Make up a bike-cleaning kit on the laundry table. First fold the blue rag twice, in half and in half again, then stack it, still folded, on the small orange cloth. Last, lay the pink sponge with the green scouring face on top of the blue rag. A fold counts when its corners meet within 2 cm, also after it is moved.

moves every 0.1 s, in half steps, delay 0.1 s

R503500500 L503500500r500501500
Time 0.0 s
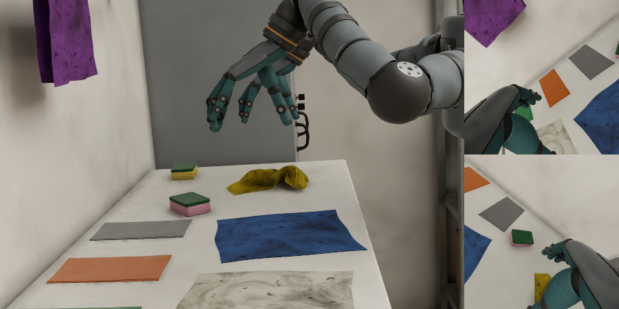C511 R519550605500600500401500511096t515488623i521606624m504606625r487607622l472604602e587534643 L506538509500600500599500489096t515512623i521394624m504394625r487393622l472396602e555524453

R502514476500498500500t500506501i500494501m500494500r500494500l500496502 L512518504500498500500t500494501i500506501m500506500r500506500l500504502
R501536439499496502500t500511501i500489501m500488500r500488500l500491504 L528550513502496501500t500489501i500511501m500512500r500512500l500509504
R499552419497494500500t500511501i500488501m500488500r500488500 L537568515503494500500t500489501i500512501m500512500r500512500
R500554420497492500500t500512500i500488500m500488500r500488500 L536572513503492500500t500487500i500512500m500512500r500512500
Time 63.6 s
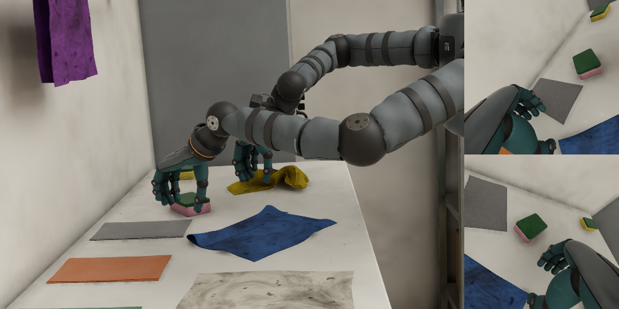C511 R511580582499600492424504565046t515516624i521577625m504578625r488578622l473579609e565517625 L475580542491598515575517436046t514484624i521422625m504422625r487422622l473420609e550545476

R553514453498500499500 L547512464492502488500
R550518458e485508477 L542516467492500488500
R550526461 L541524469490500487500
R547532461 L541532469490500487500
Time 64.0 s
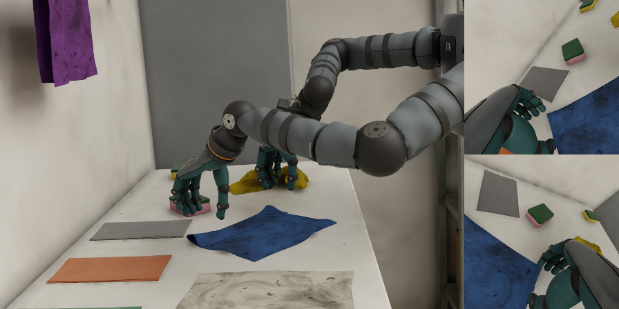C511 R521583573499600492424504565046t515516624i521577625m504578625r488578622l473579609e563519622 L484583535498599510576508435046t514484624i521422625m504422625r487422622l473420609e552546470

R538542469 L534540474492500488500
R528548479 L525548482493500489500
R507540498 L506540499495500493500
R487528516 L487526516
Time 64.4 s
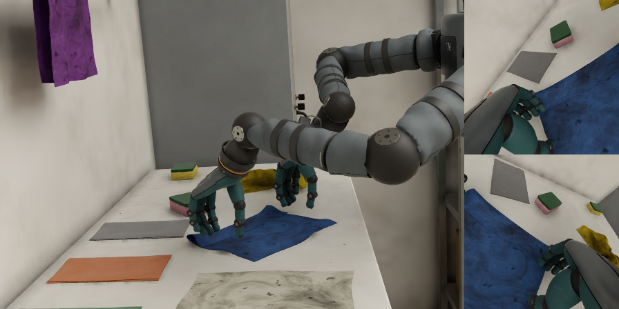C511 R529593565499600492424505565046t515516624i521577625m504578625r488578622l473579609e560526616 L492593528508600503576496435046t514484624i521422625m504422625r487422622l473420609e555549467

R473512527 L476512527
R470502530e507490516 L470502530
R468498530499500502500e507486516 L468498530
R465498531 L468496530
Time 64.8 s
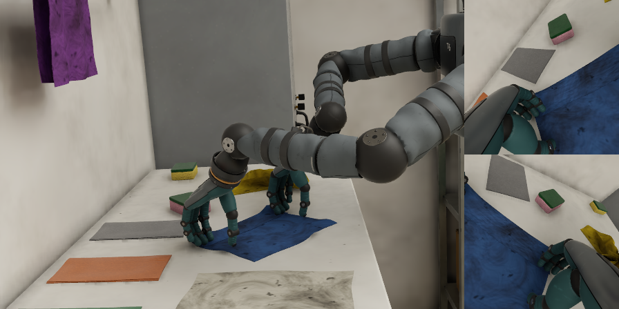C511 R523596571499600492424505565046t515516624i521577625m504578625r488578622l473579609e562525620 L485596534509600502576495435046t514484624i521422625m504422625r487422622l473420609e551548477

R464498532502500501500 L468498530500500503500
R465498533502500504500 L468498530502500504500
R469496529503500505500 L471494526503500505500
R474488525505500507500 L478488521505500507500
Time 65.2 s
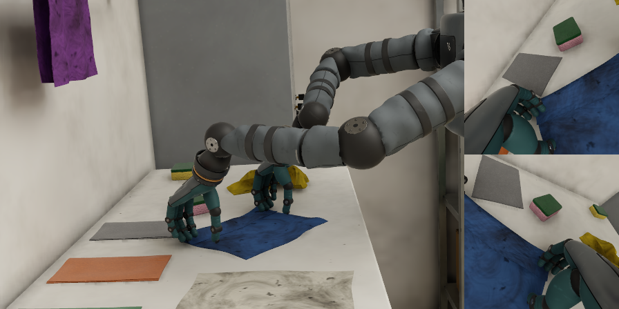C511 R514595578498600493424503565046t515516624i521577625m504578625r488578622l473579609e563524622 L478596541508600503576496435046t514484624i521422625m504422625r487422622l473420609e547545487

R481460518505500507500 L485460516510500510500
R487438513507500508500 L490438510511500514500
R496456505 L496452502
R500484500 L503484500503500503500
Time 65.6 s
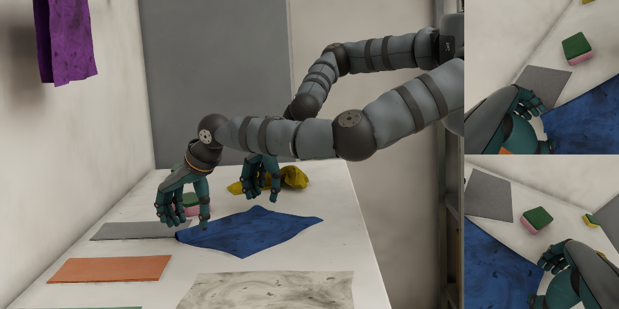C511 R510587582493600497424496565046t515516624i521577625m504578625r488578622l473579609e564520624 L473587544500600510575507435046t514484624i521422625m504422625r487422622l473420609e547543487

hold
hold
hold
hold
